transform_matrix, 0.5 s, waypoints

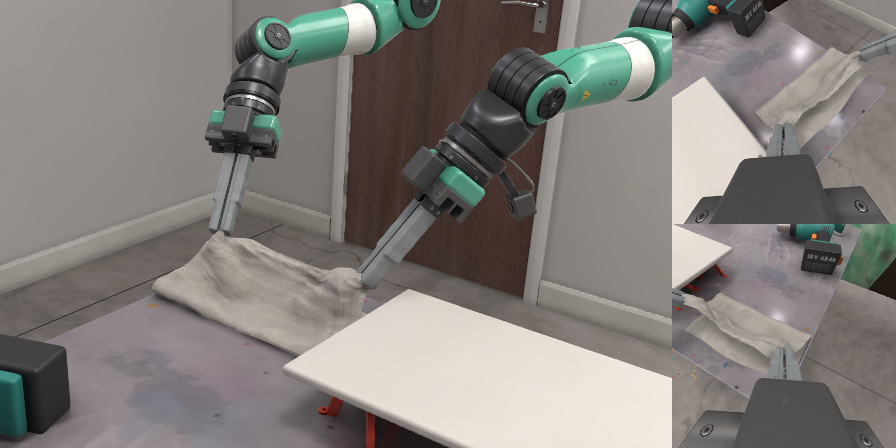R 392 -192 971, 63 28 -73, 41 -91 0, 2. L 392 15 971, 48 -39 -79, -63 -78 0, 2. Base. Camera 1075 455 1339, -76 -54 -36, -59 80 4
right matrix: 0.662 0.410 0.627 0.392 0.295 -0.912 0.284 -0.192 0.689 -0.003 -0.725 0.971; gripper: 0.002
left matrix: 0.613 -0.627 0.482 0.392 -0.491 -0.779 -0.389 0.015 0.619 0.002 -0.785 0.971; gripper: 0.002
base: 0.000 0.000 0.000

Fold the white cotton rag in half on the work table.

right matrix: 0.687 0.441 0.578 0.375 0.338 -0.898 0.282 -0.200 0.643 0.002 -0.766 0.929; gripper: 0.000
left matrix: 0.622 -0.671 0.405 0.369 -0.562 -0.742 -0.366 0.011 0.546 0.000 -0.838 0.929; gripper: 0.000
